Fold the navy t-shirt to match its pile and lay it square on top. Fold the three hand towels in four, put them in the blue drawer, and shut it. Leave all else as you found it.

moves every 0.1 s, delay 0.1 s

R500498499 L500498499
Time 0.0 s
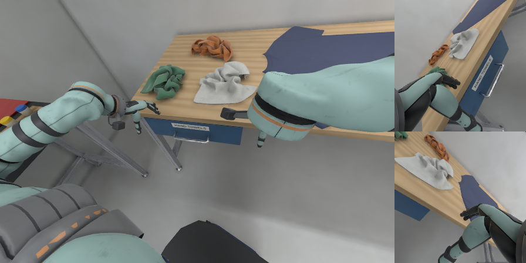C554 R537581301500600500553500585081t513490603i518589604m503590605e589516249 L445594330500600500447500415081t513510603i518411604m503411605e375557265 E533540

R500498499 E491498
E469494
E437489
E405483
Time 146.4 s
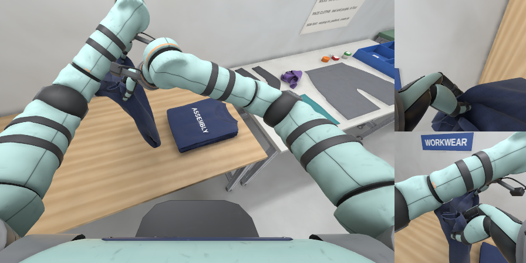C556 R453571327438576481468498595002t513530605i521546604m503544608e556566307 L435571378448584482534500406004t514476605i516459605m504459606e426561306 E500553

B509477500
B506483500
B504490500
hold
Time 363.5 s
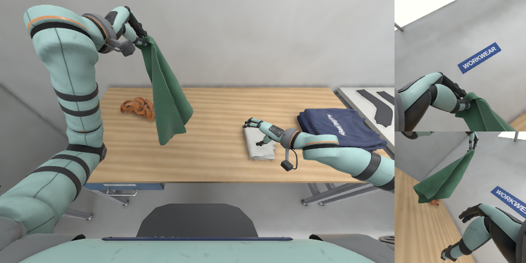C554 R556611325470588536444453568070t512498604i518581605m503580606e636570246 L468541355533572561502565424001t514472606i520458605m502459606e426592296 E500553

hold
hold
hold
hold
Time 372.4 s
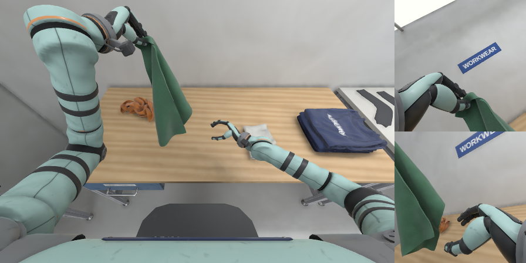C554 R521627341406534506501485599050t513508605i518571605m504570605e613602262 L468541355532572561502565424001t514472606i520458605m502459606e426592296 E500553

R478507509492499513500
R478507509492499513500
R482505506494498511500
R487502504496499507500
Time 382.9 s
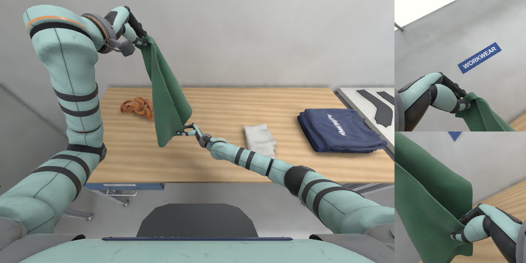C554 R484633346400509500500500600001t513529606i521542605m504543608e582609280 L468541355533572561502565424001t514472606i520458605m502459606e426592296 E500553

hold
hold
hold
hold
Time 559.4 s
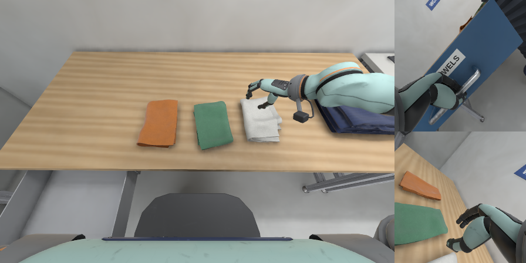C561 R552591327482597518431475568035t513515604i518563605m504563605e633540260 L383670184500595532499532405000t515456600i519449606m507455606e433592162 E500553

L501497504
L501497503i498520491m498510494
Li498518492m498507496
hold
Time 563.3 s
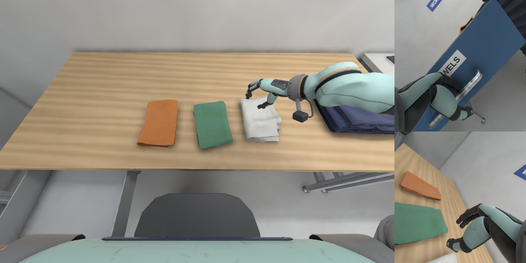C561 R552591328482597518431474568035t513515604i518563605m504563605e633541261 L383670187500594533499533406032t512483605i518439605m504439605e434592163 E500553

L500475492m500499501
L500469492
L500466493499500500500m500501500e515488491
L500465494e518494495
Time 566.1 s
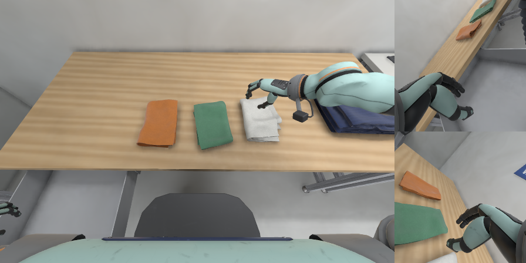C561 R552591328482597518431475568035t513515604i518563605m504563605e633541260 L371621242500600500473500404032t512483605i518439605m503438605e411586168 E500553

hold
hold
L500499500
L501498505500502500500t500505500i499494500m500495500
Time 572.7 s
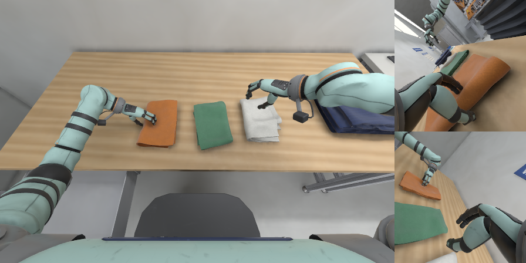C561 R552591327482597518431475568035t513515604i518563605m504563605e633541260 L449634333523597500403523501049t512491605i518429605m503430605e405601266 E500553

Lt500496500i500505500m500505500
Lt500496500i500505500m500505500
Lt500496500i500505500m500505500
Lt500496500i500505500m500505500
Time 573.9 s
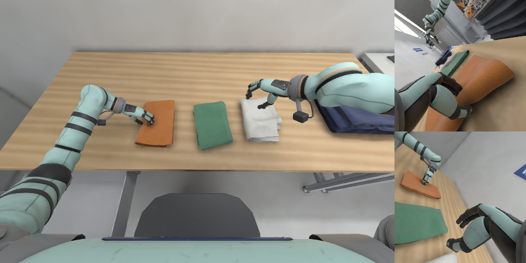C561 R552591327482597518431475568035t513515604i518563605m504563605e633541260 L449634334523597500403523501026t513481604i518442606m503443606e405601266 E500553

Lt500497500i500502499m500502499
Lt501494499i500506499m500504499
Lt501489497i500508498m500505498
Lt501486496i500511497m500507498
hold
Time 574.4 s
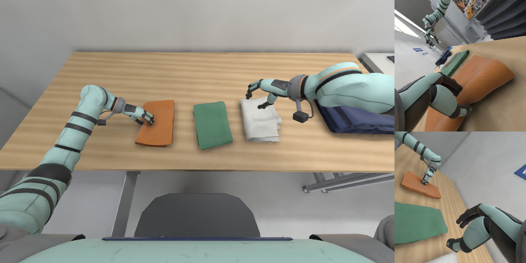C561 R552591327482597518431475568035t513515604i518563605m504563605e633541260 L449634334523597500403523501021t513478604i518445606m503444606e405601266 E500553

hold
Lt501491498i499507498
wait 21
L501495499500500502500t501487496i500511497m501508497
L502488499500500503500t502482494i499514496m501509497
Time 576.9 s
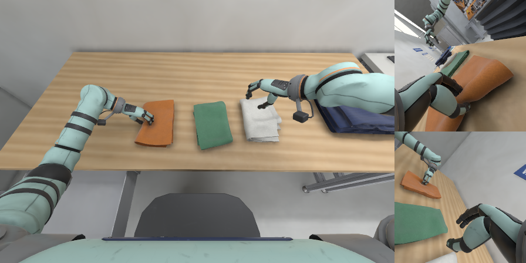C561 R552591327482597518432475568035t513515604i518563605m504563605e633541260 L449633334523597500403523501016t513475604i518447605m503445606e405601266 E500553

L504481499500500503500t502483494i499513495m501509497
L506475499500500504500
L507473499500500505500t502484494i500512495
L508472499500500505500m500507497e497490510
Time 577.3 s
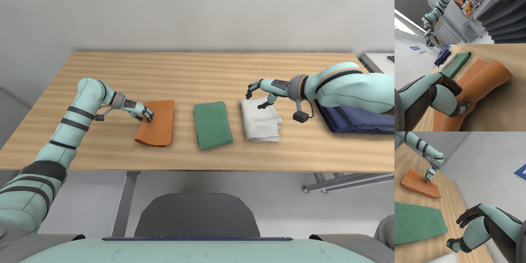C561 R552591327482597518431475568035t513515604i518563605m504563605e633540259 L451626333518598500402518501009t513471603i517451604m504449605e402598267 E500553

L507472499500500505500t502483494
L506472499500500505500
L504472499500498505500i499512496
L502472498500497504500i499513495m500508497
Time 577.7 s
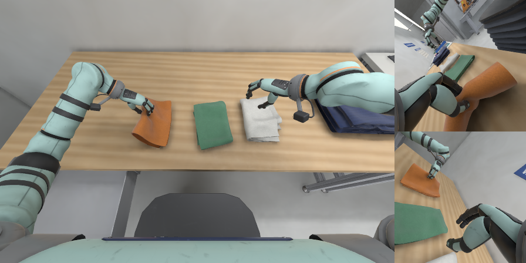C561 R552591327482597518431475568035t513515604i518563605m504563605e633540259 L454614333509600500400509501008t513471603i518451604m504449605e400592272 E500553

L500472497500496504500
L498472497500495504500t502482493
L497472496499494504500i500513495
L496473495499494504500e493483504
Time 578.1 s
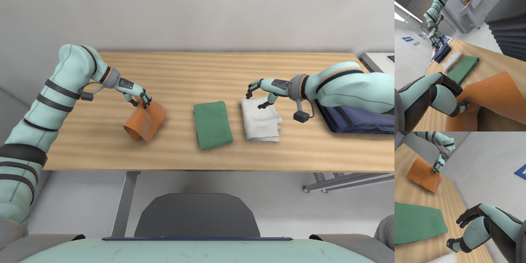C561 R552591327482597518431475568035t513515604i518563605m504563605e633540259 L454602333502600501400502494008t513471603i517452605m504450605e396584275 E500553

L496479495500495504500
L496485496500497503500m500508497
L498491498t503481493
L499496499
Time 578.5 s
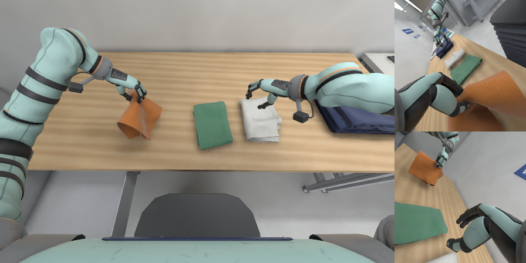C561 R552591327482597518431475568035t513515604i518563605m504563605e633540260 L452594331497600500401497487008t512472604i518452605m504450605e393578276 E500553

Li499513495
Lt503480492
hold
Lm501508497
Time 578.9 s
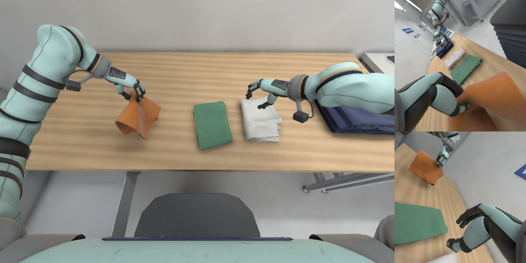C561 R552591327482597518431475568035t513515604i518563605m504563605e633540259 L452593331497600500401497487008t512472604i517453605m503451605e393577276 E500553

hold
hold
hold
Lt503479492
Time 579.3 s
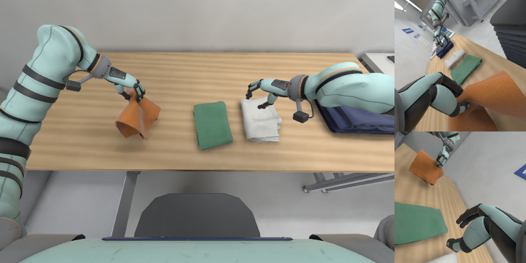C561 R552591327482597518431475568035t513515604i518563605m504563605e633540260 L452593331497600500401497487008t512472604i517453605m504451605e393577276 E500553

hold
hold
hold
hold
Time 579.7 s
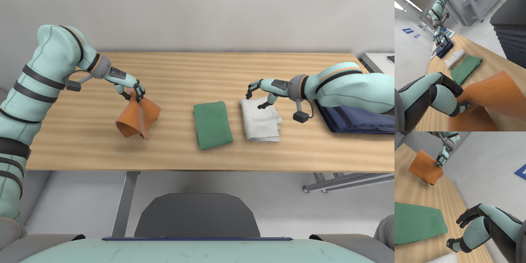C561 R552591327482597518431475568035t513515604i518563605m504563605e633540260 L452593331497600500401497487008t512472604i517453605m504451605e393577276 E500553

hold
L494498496
L486498493500500501500
L478498489500501501500
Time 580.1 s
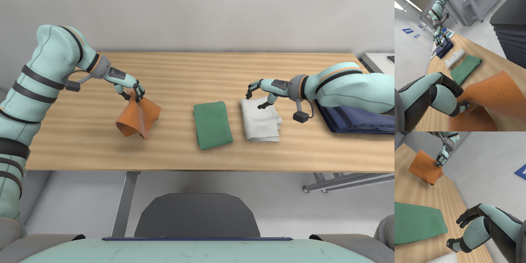C561 R552591327482597518431475568035t513515604i518563605m504563605e633540259 L451593331497600500401497487008t512472604i517453605m504451605e392577275 E500553

L473499486500501501500
L470499485500501502500
L470498485499502502500e486496482
L471498484499502502500
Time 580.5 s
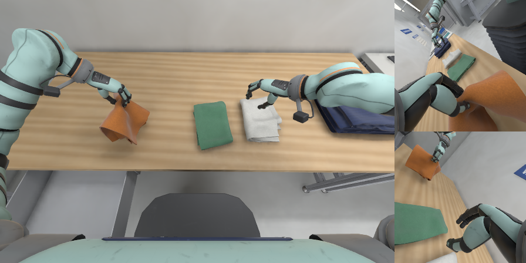C561 R552591327482597518431475568035t513515604i518563605m504563605e633540260 L440593325495600500401495488008t512472604i517453605m504451605e385575267 E500553

L472499484
L472499483500502502500
L473499482
L473498482499501502500
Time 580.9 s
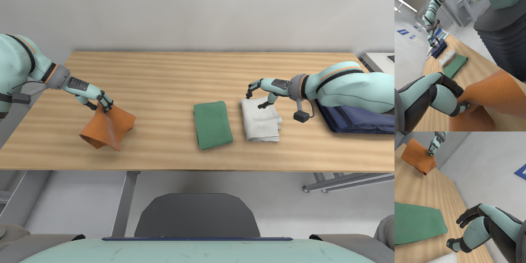C561 R552591327482597518431475568035t513515604i518563605m504563605e633540259 L427593318493600500401493491008t513472604i517453605m504451605e379572257 E500553

L473498481499502502500
L474499481499502502500e492494479
L474499481499501503500e493495478
L474498480500501503500m500508497
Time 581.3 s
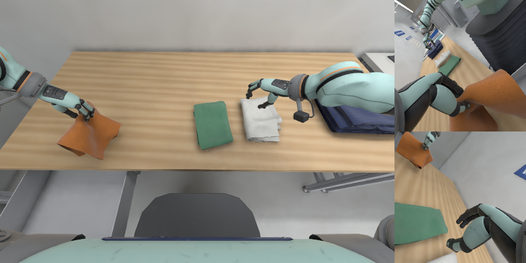C561 R552591327482597518431475568035t513515604i518563605m504563605e633540260 L415593311491600500401491494008t513472604i517453605m504451605e374569247 E500553

L474498479500502502500
L475499478499502502500
L475499478499502502500i500513495
L476499478499501502500
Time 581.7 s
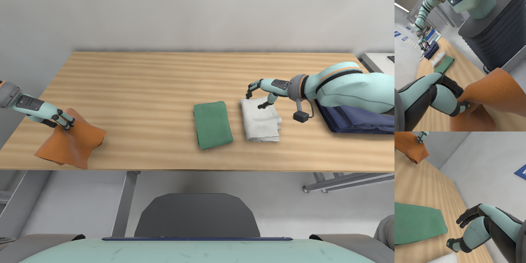C561 R552591327482597518431475568035t513515604i518563605m504563605e633540260 L403593302488599500401488496008t513472604i517453605m504452605e371566236 E500553

L477499477499501503500
L478499476499501503500i498513494
L478499475499501503500e501503479
L479500474499500503500e502504478
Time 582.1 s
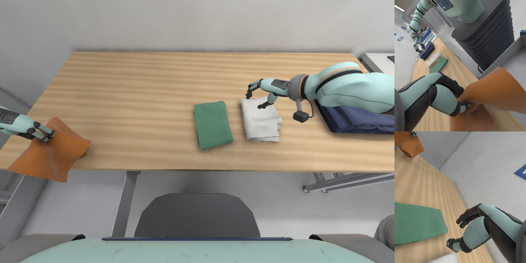C561 R552591327482597518431475568035t513515604i518563605m504563605e633540260 L392593292486599500401486498008t514473604i518453605m504452605e371564225 E500553

L480501474500500503500t502478492e502501477
L481501473
L481501473499501502500
L482502473499500503500
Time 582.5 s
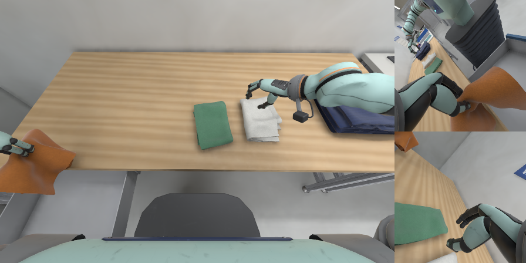C561 R552591327482597518431475568035t513515604i518563605m504563605e633541260 L383594281483598501402483498007t513473604i516453605m504452605e372566214 E500553

L482502472499500503500i501514494m500508496e504494476
L482502472e504490475
L482503472499501502500e505490475
L482503473499501503500e506494477
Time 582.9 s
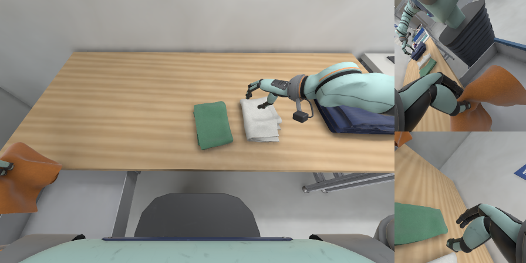C561 R552591328482597518431475568035t513515604i518563605m504563605e633541260 L375595270480598500402480499007t514473604i518453605m503452605e374564203 E500553

L482503473499500503500t501477491e506494480
L482505473500500503500e507495480
L482506474500501503500e508499481
L482509477500501505500
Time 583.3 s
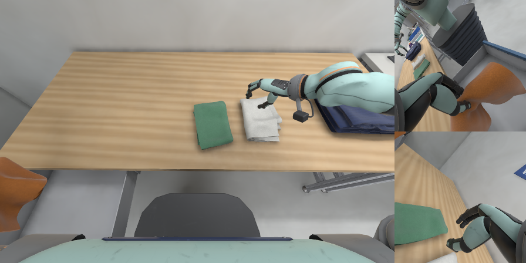C561 R552591328482597518431475568035t513515604i518563605m504563605e633541260 L366597258476597501403476500007t514473605i518454605m503452605e377561194 E500553

L482513480500500507500
L486520486501500508500
L490526491501500509500
L493529493501500509500
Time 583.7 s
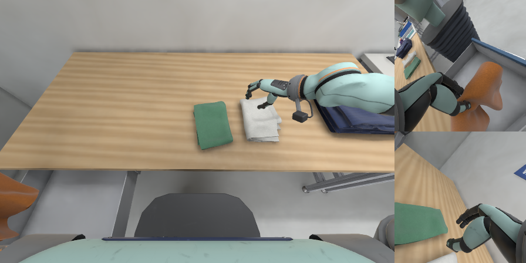C561 R552591328482597518431475568035t513515604i518563605m504563605e633541261 L358605250468595502405468500007t514473605i518454605m503453605e381568189 E500553

L495530494502500509500
L497530496502500509500e520541503
L497530497502499508500e523542506
L498531499502499508500e524538507
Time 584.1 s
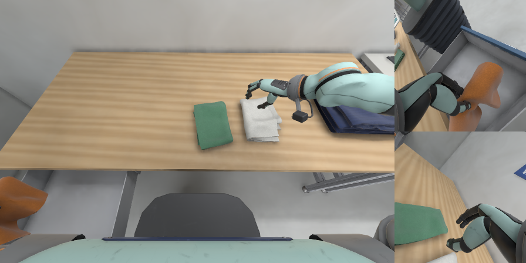C561 R552591328482597518431475568035t513515604i518563605m504563605e633541261 L355618248456590504410456499007t514473605i518454605m503453605e388584188 E500553

L499531500502499509500e524532506
L499530502502500510500
L499529504502500509500
L500523504502499507500
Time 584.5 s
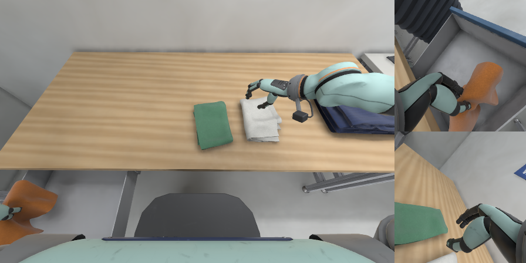C561 R552591328482597518431475568035t513515604i518563605m504563605e633541261 L353633248445583506416445497007t514474605i518454605m503453604e399599192 E500553

L500516503501499506500
L501507502
L501501500
hold
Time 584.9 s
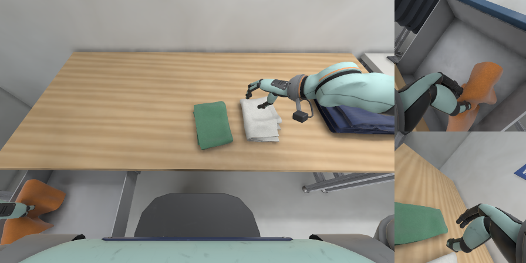C561 R552591328482597518431475568035t513515604i518563605m504563605e633541260 L353641250439579507421439496007t513474605i518455604m503453604e407608196 E500553

hold
hold
hold
hold
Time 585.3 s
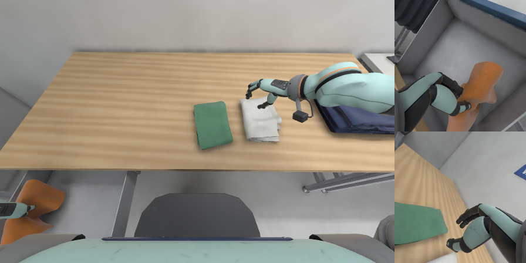C561 R552591328482597518431475568035t513515604i518563605m504563605e633541260 L353641250439579507421439495007t513474605i518455604m503453604e407608196 E500553

hold
hold
hold
hold
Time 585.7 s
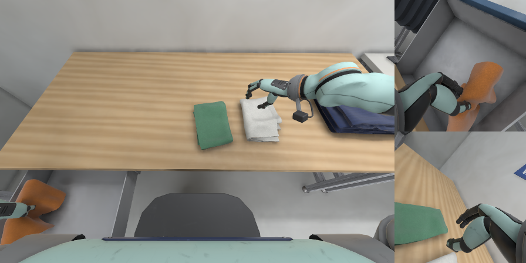C561 R552591328482597518431475568035t513515604i518563605m504563605e633541260 L353641250439579507421439495007t513474605i518455604m503453604e407608196 E500553

L501499505501500501500
L501501511501500502500e502506510
L503503516500500503500e503508514
L506505520500500503500e503509515
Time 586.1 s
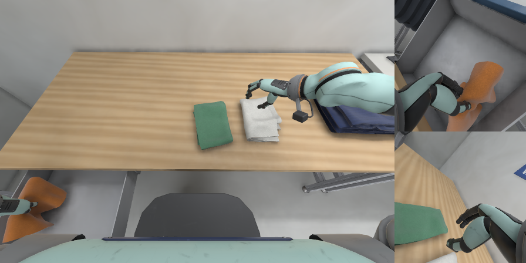C561 R552591328482597518431475568035t513515604i518563605m504563605e633541261 L353642253438578507422438495007t513474605i518455604m503453604e407609198 E500553

L509506520500500504500e506509514
L512507519500500504500e509509512
L515509514e511509509
L518510510501500501500
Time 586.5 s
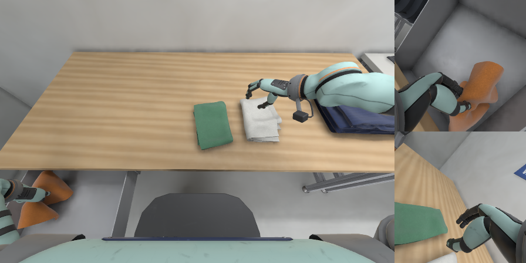C561 R552591328482597518431475568035t513515604i518563605m504563605e633541260 L357645262434575507425434495007t513474605i518455604m503453604e409613204 E500553

L521510507
L522510504
L521510503
L521511502
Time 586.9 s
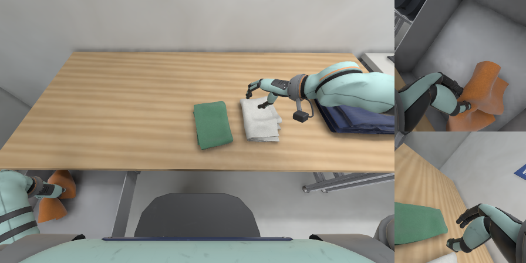C561 R552591328482597518431475568035t513515604i518563605m504563605e633541260 L366650265433574508425434495007t513474605i518455604m503453604e415616205 E500553

L521512501e518506499
L520512500
L521512500
L521512499e509500492
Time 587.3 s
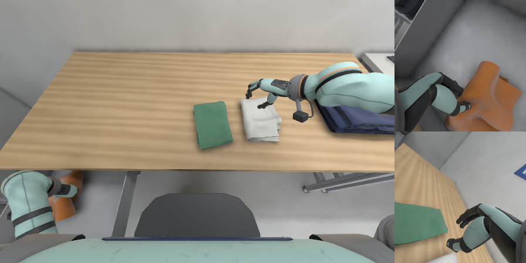C561 R552591328482597518431475568035t513515604i518563605m504563605e633541260 L375656266433574508425434495007t513474605i518455604m503453604e422618204 E500553

L520512499e503497489
L520513499e504498491
L520512499e504498492
L521511499e501497491
